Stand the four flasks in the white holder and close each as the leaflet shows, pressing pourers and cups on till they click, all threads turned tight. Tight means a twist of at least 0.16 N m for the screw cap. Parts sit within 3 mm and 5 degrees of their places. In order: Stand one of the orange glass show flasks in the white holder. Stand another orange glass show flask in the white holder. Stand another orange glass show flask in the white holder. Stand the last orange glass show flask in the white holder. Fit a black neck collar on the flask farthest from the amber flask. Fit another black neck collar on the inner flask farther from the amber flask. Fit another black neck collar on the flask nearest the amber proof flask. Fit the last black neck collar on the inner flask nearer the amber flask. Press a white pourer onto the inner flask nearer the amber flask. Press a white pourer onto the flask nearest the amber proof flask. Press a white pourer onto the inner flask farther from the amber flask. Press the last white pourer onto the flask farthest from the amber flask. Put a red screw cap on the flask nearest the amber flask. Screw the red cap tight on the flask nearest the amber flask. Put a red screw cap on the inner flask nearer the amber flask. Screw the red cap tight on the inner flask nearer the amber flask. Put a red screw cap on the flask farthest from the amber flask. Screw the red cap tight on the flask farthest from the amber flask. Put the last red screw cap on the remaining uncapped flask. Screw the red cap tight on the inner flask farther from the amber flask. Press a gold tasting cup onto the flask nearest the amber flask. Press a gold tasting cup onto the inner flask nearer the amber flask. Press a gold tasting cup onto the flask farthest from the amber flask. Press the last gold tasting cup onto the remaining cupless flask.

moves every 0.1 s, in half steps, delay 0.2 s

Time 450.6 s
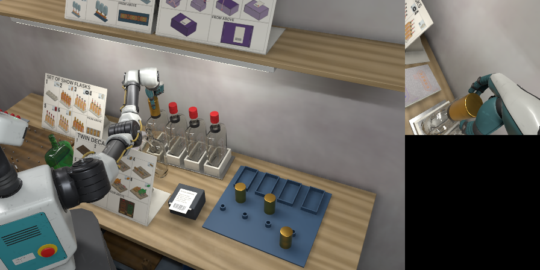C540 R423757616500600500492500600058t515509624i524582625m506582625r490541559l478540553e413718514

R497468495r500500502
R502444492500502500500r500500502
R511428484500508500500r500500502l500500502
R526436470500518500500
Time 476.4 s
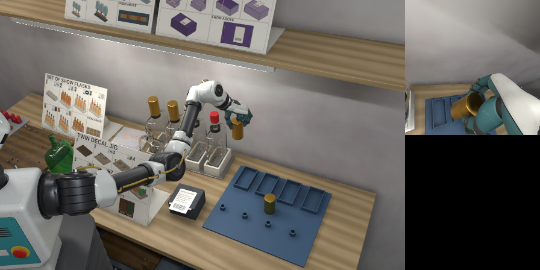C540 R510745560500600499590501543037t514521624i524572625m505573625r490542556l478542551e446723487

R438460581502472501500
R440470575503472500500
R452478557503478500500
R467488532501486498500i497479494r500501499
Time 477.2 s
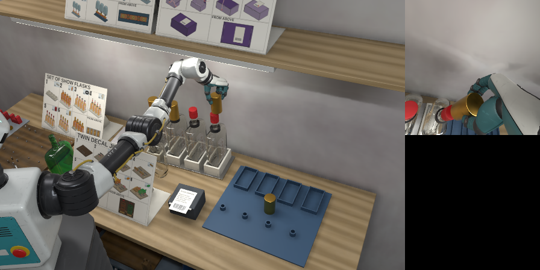C540 R493735584500600499574501567037t514520624i524572625m505573625r490543556l478542551e433703501

hold
hold
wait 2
R496496492
R497496490
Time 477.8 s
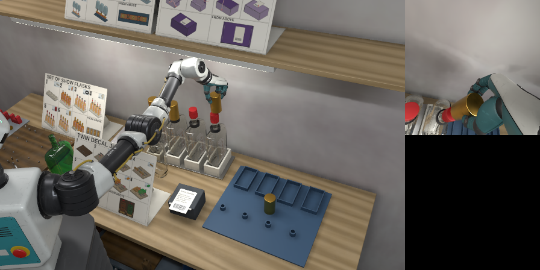C540 R493735585500600500574500568037t514520624i524572625m505573625r490543556l478542551e433703501

hold
hold
hold
R487502497
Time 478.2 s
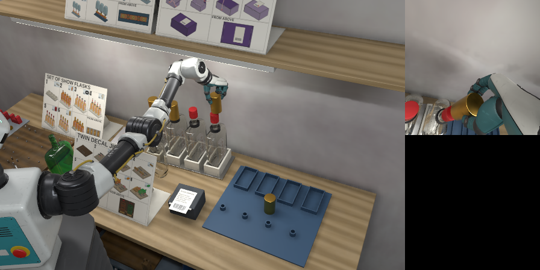C540 R493735584500600500574500568037t514520624i524572625m505573625r490543556l478542551e433704500

R478508498
R478516498
R490518497
R495518496
R498512496
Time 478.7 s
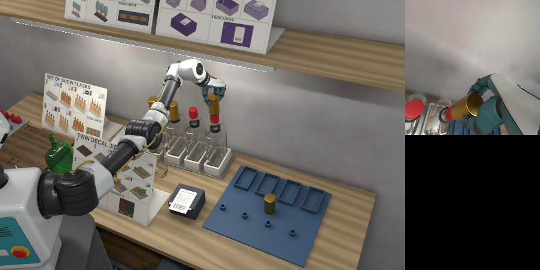C540 R490738584500600500574500567037t514520624i524572625m505573625r490543556l478542551e432708500

R497506495
hold
hold
hold
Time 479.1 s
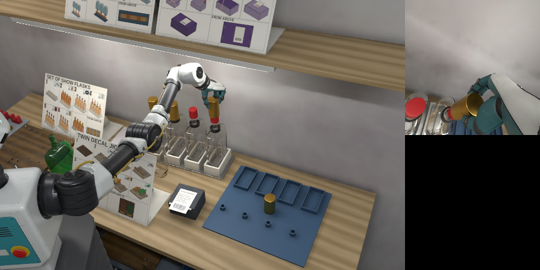C540 R490741584500600500574500568037t514520624i524572625m505573625r490543556l478542551e432710500

R497510495
R498528496
R498542496
R497542498
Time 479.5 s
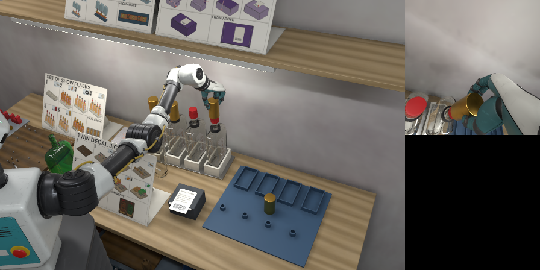C540 R490743584500600500574500568037t514520624i524572625m505573625r490543556l478542551e432710499

R495542496
R495538496
R497536495
R497532495
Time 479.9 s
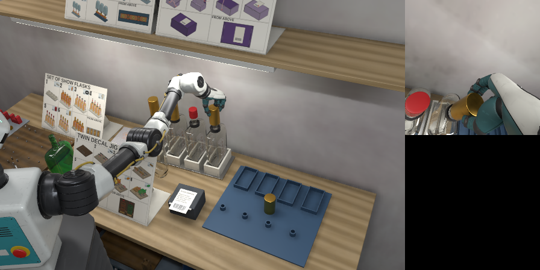C540 R490752584500600500574500568037t514520624i524572625m505573625r490543556l478542551e432714498

R497528495
R497526495
R497532495
R495538496i497479494m501481494
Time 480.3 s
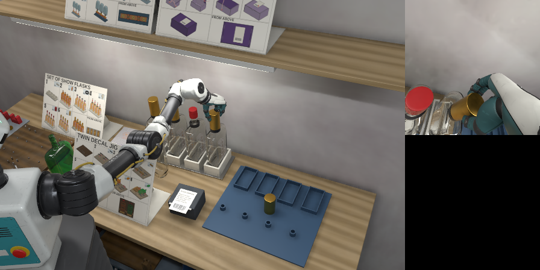C540 R490758584501600501574499567037t514520624i524572625m505573625r490543556l478542551e432716498

R497538498t505538486i498481495
R495534496
R495522496
R495512496
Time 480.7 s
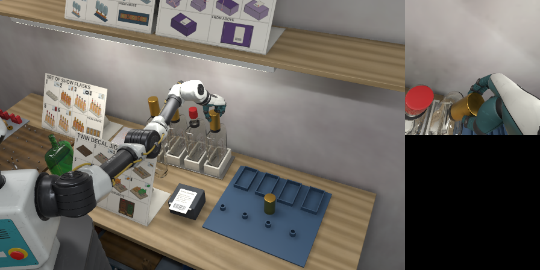C540 R490758584501600502574498567037t514520624i524572625m506573624r490543556l478542551e432715498

R494510498
R494510498
R492510497499500502500
hold
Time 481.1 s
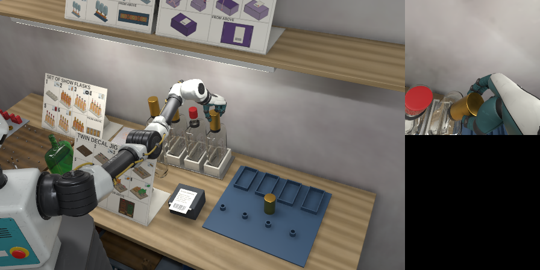C540 R490758584501600501574499567037t514520624i525572625m507573625r490543556l478542551e432716498

hold
hold
R495500496
R495490496
R497488498
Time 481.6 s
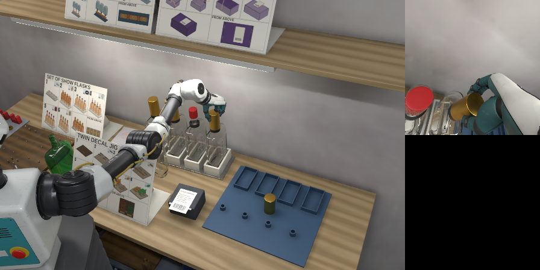C540 R490758584500600501574499567037t514520624i525572625m507573625r490543556l478542551e432716498

hold
hold
R495490493
hold
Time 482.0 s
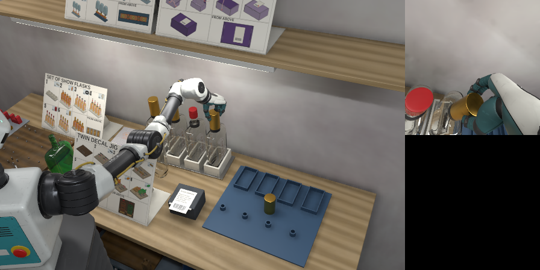C540 R490757585500600500574500567037t514520624i525572625m507573625r490543556l478542551e432716498

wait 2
R497494495t502520495i498490498m499490497
R497496495t501500500i500499500m500499500
Rt500498500i500502500m500502500
Rt500497500i500504500m501504500
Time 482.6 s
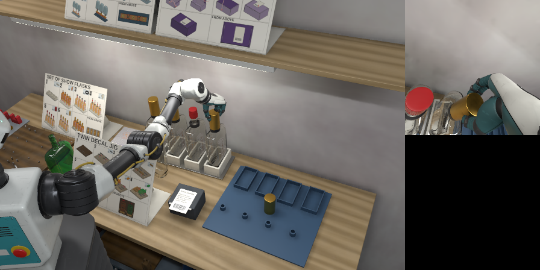C540 R490757585500600500574500567038t514520624i525572625m507573625r490543556l478542551e432717498

Rt500491500i500511500m500510500r500499502l500499501
Rt500490500i499511500m500512500r500498506l501498504
Rt501494500i499505500m500508500r500499504l500499503
Rt501499500m500501500r500497504l501498505
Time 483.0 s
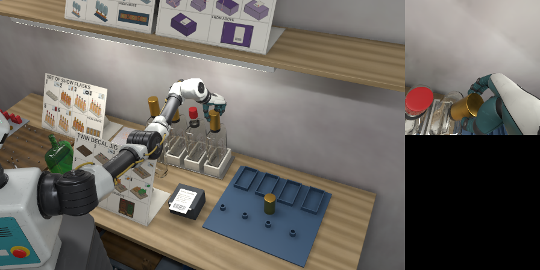C540 R490757584500600500574500567048t514515624i525578625m507578625r490543556l478542551e432716498

Rt501502500r500499505l500500503
R497486495t500502500
R497466495m500499500r500501503l500500502
R503446490r500500502
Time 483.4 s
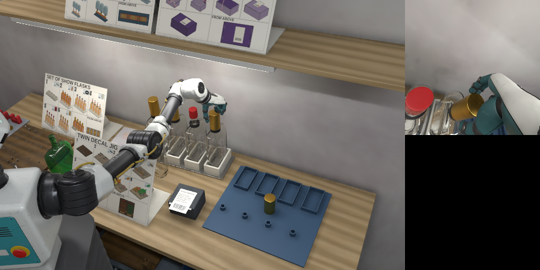C540 R490757584500600500574500567059t515510624i524583625m507584625r490539562l478540557e432716498

R512434479500504500500r500500501
R529458457500508500500l501500501
R548502436500512500500
R562544419500514500500l500499501
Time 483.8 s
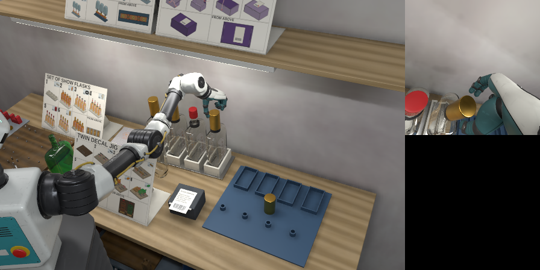C540 R491749583500600500575500567057t515511624i524583625m507584626r490540566l478540558e433715498

R563558417500514500500l500499501
R560562418500514500500
R556564420500514500500
R555564418500512500500
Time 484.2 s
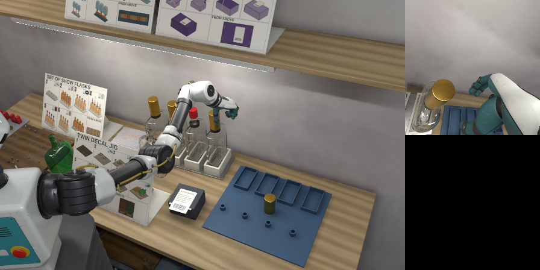C540 R503755569500600500580500560057t515511624i524583625m507583626r490540566l479539560e442726487

R553566417500512500500
R553566417500512500500
R553566417500512500500
R553564417500512500500
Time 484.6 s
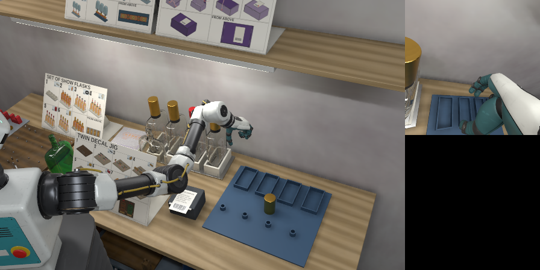C540 R515769553500600500585500552057t515511624i524583625m507583625r490540566l479539560e452736472

R552564419500512500500
R550564417500512500500
R550564415500512500500
R549562413500512500500
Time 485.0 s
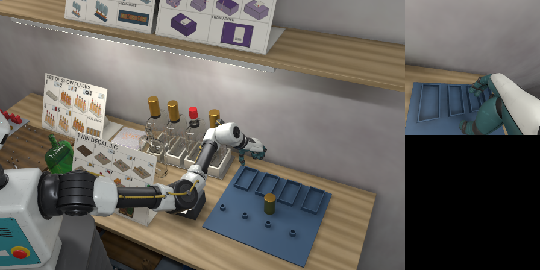C540 R526783537500600500589500545057t515511624i524583625m507583626r490540566l479539560e459739458

R546560417500512500500
R536550429500510500500
R526532449
R513518467498504499500
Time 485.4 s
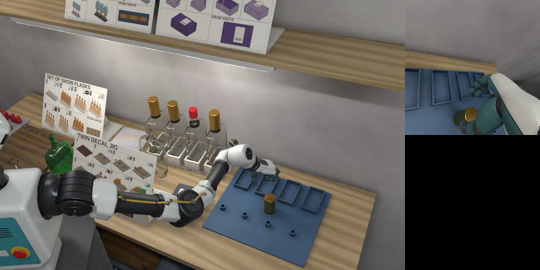C540 R537796521499600500593501537057t515511624i524583625m507583626r490540566l479539560e464739447

R505508484
R499502492
R498498496
hold
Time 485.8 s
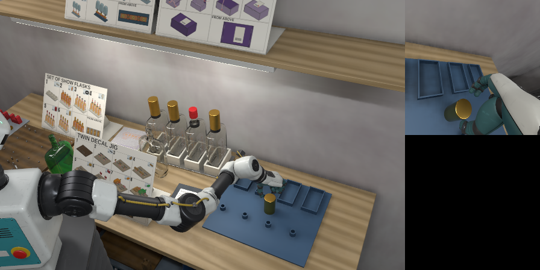C540 R541802513500600500594500534057t515511624i524583625m507583626r490540566l479539560e465739444

hold
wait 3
R496494502
hold
R496496502
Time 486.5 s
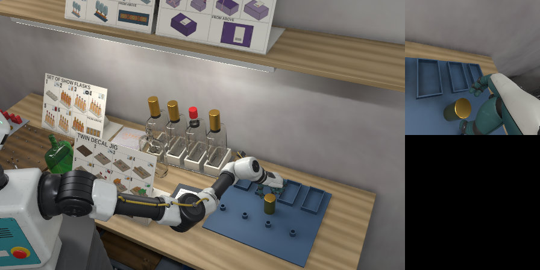C540 R541802513500600499594500534057t515511624i524583625m507583626r490540566l479539560e465739444

hold
hold
hold
R497510498
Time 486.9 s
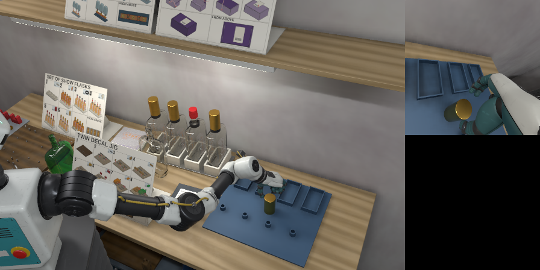C540 R541802514500600499594500534057t515511624i524583625m507583626r490540566l479539560e464739445

R497524498
R497538498
R498542499501500498500
R497538498
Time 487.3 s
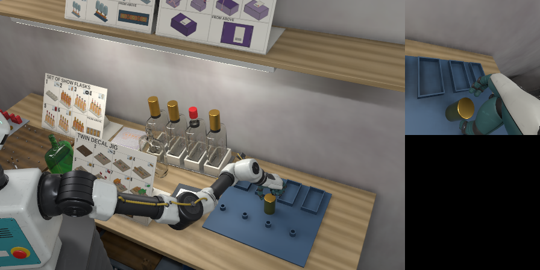C540 R541806513500600499594501534057t515511624i524583625m507583626r490540566l479539560e463740447

R496526499
R497510498
hold
hold
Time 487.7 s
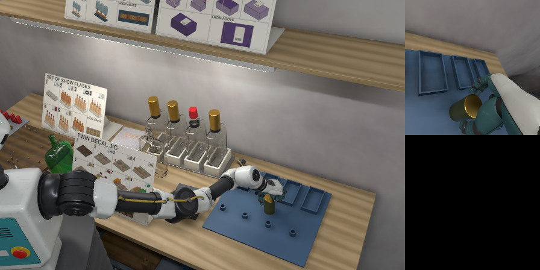C540 R541814514500600500594500534057t515511624i524583625m507583626r490540566l479539560e458742454

hold
R494494498
Rt500505500i500495500m500495500
hold
R495496496t500505500i500495500m500495500
Rt500504500i500495500m500495500
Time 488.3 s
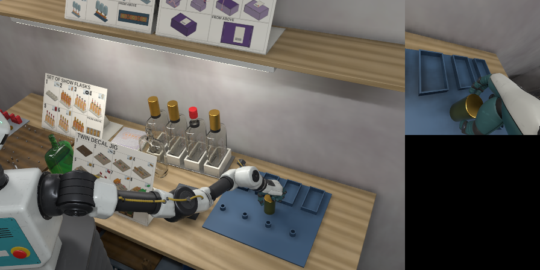C540 R541814514500600500594500534053t515513624i524580625m507581626r490540566l479539560e458742454

R495496496t500504500i500495500m500494500
Rt500504500i500495500m500495500
Rt500499500i500495500m500494500
R496496499t500507499i500497499m500496499l500500499
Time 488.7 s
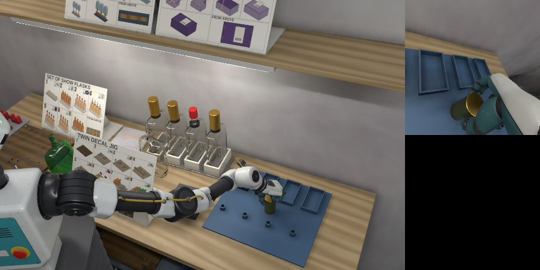C540 R541814513500600500594500534043t515517624i524575625m507575626r490540566l479539560e458742455

R496494499t502523495i499490498m499490496r500501498l500500498
R494476498t503538488i498485496m499485494r500500497l501500497
R494456498t504540486i498482495m499483493
R487432507t504539486i498480495m499480493r500500497l501501497
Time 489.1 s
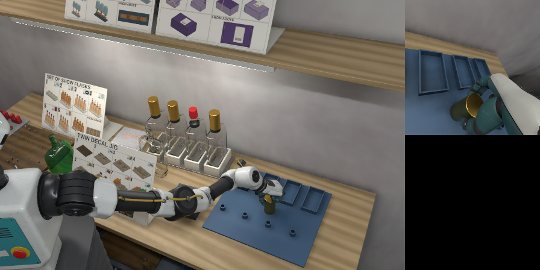C540 R541814514500600500594500534040t515518624i524572625m506573625r490540565l479539559e458742455

R474420523500498500500r500500497
R458414540499494502500l500500498
R445416553499492502500r500500497l500500498
R437420560500490500500
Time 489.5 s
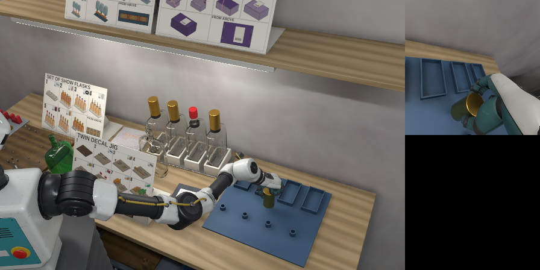C540 R539804516501600500594499534037t515520624i524572625m505573625r490540561l479540555e463741446

R433422562500488500500i497480494r500501497l500501498
R433424562502488501500
R431428560500488503500
R430428559500488500500t503539486r499501499l500501499
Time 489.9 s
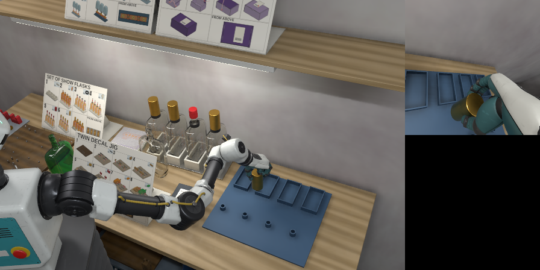C540 R528788527501600500591499541037t515520624i524572625m505573625r491540559l479540553e464739446

R430428559500488500500
R429430561500488500500
R429430561500488500500r500501499l500501499
R430430559500488500500
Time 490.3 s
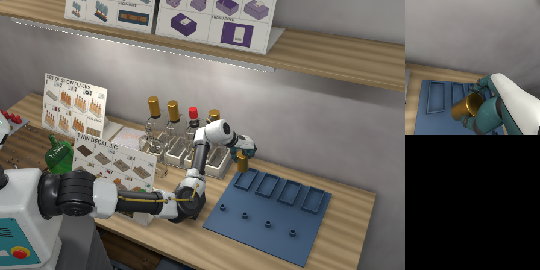C540 R514774539500600500588500548038t515520624i523572625m505573625r490542557l478541552e460740453

R430430559500488500500
R429432561500486500500
R430434562500486500500
R432434566500486500500
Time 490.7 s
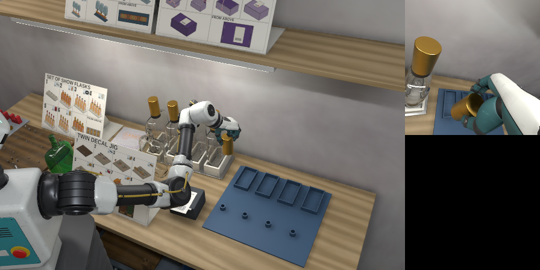C540 R500760552500600500583500555037t515520624i523572625m505573625r490542556l478542551e452740467

R432434569500486500500
R437438573500486500500
R440440578500486500500t502539486m501480493r500501500
R444446586500484500500
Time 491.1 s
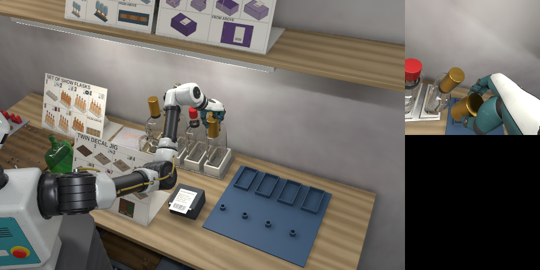C540 R487748565500600500578500563037t515520624i523572625m505573625r490542556l478542551e440735483

R450454588500484500500
R457466583500486500500
R463476573501486498500
R473486550501490498500
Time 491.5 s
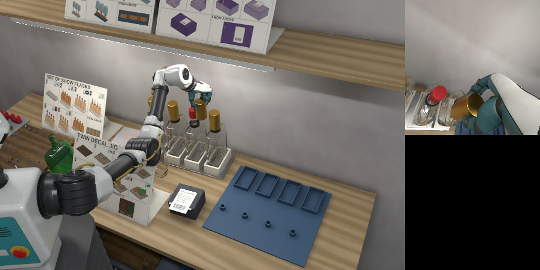C540 R476738583500600499570501571038t513520624i523572625m507573626r490543556l478542551e428720498

R483492528503494500500
R491496511
R495496503503498500500t506538486m499479492
hold
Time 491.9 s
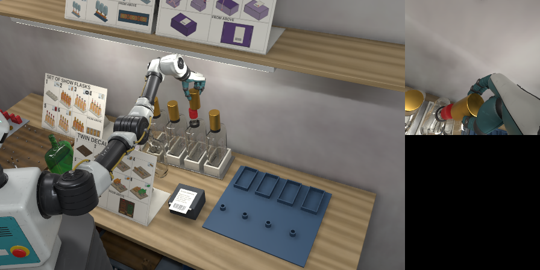C540 R470735594500600499565501576037t513520624i523572625m507573626r490543556l478542551e422704504

hold
hold
hold
hold
